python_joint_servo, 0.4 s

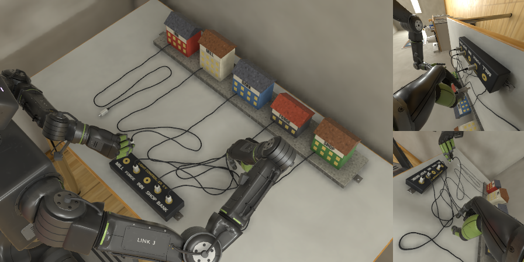R joints 56 48 -33 71 94 -100 -75, 505 -333 137, 2 -1 -100, 0 100 -1, 11, tips 14 28 124, 15 65 126, 6 43 74, -10 40 66, -22 39 59. L joints 39 32 -79 139 -3 -66 -16, 353 -28 105, 84 -5 -55, 7 100 1, 1, tips 15 -35 124, 16 -58 125, 6 -45 63, -10 -43 56, -22 -42 51. Torso joints 346. Base. Camera -48 -746 1337, 39 41 -83, 72 -70 -1
right.servo_j([0.978, 0.835, -0.584, 1.232, 1.643, -1.746, -1.311])
right.gripper.move(0.011)
right.move_thumb(0.014, 0.028, 0.124)
right.move_index(0.015, 0.065, 0.126)
right.move_middle(0.006, 0.043, 0.074)
right.move_ring(-0.010, 0.040, 0.066)
right.move_little(-0.022, 0.039, 0.059)
left.servo_j([0.675, 0.556, -1.385, 2.429, -0.045, -1.147, -0.276])
left.gripper.move(0.001)
left.move_thumb(0.015, -0.035, 0.124)
left.move_index(0.016, -0.058, 0.125)
left.move_middle(0.006, -0.045, 0.063)
left.move_ring(-0.010, -0.043, 0.056)
left.move_little(-0.022, -0.042, 0.051)
torso.move(0.346)
base.move(0.000, 0.000, 0.000)

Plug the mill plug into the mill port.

right.servo_j([0.980, 0.833, -0.585, 1.228, 1.641, -1.746, -1.313])
right.move_thumb(0.015, 0.028, 0.124)
right.move_middle(0.006, 0.043, 0.073)
right.move_little(-0.022, 0.039, 0.058)
left.servo_j([0.519, 0.563, -1.512, 2.429, -0.428, -1.111, -0.257])
left.gripper.move(0.000)
left.move_thumb(0.016, -0.040, 0.122)
left.move_index(0.017, -0.052, 0.123)
left.move_little(-0.021, -0.042, 0.052)
